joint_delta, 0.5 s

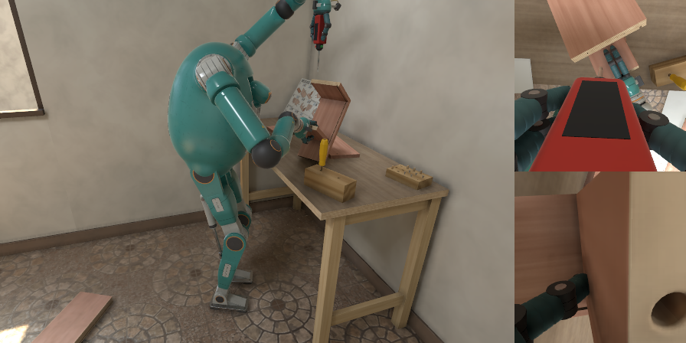R joints 40 40 -60 126 13 -44 40, 389 57 902, 52 74 -44, 26 35 90, 11, tips 0 -14 144, 12 14 146, -12 14 147. L joints 133 55 -80 82 -51 108 -4, 393 106 1298, -1 -3 -100, 40 -92 3, 35, tips 0 25 144, 12 -27 146, -12 -27 146. Torso joints 486. Base. Camera 234 -1325 1325, -6 91 -41, 100 7 1

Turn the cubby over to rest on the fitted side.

R559393528503526172575489t500541470i500463476m500466479 L498499500499500500500485t500456473i500539483m500539483 B500500500
